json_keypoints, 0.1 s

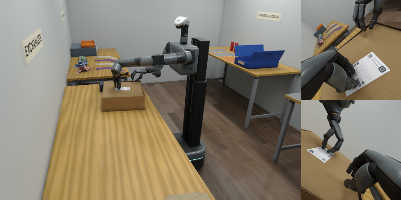R 470 -101 160, 52 -6 -85, 84 -13 52, 16, tips 17 31 123, 25 63 125, 6 63 124, -14 63 121. L 631 3 140, 0 0 -100, 14 99 0, 16, tips 17 -30 124, 25 -62 125, 6 -63 125, -14 -63 121. Base. Camera 900 1868 860, -26 -87 -41, -96 28 1
{"right": {"points": [407.2, -93.7, 262.7, 454.4, -99.0, 151.1, 484.7, -103.6, 169.9], "thumb": [17.2, 30.5, 123.3], "index": [24.9, 62.9, 124.6], "middle": [5.6, 63.0, 124.5], "ring": [-14.0, 63.2, 121.1]}, "left": {"points": [631.3, 2.5, 259.6, 633.4, 20.5, 139.6, 628.5, -15.3, 139.6], "thumb": [16.7, -29.9, 124.2], "index": [24.9, -62.2, 124.9], "middle": [5.6, -62.8, 124.9], "ring": [-14.0, -62.6, 120.7]}, "base": [0.0, 0.0, 0.000]}

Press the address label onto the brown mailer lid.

{"right": {"points": [407.5, -104.7, 253.9, 452.0, -109.6, 141.1, 482.5, -114.2, 159.0], "thumb": [17.3, 30.6, 123.4], "index": [24.5, 62.4, 124.7], "middle": [5.6, 62.7, 124.4], "ring": [-14.3, 63.3, 121.2]}, "left": {"points": [631.9, 2.7, 256.6, 633.6, 19.6, 136.6, 628.9, -14.2, 136.6], "thumb": [16.8, -31.6, 124.0], "index": [25.0, -62.0, 124.9], "middle": [5.6, -62.8, 124.8], "ring": [-14.4, -62.7, 120.5]}}
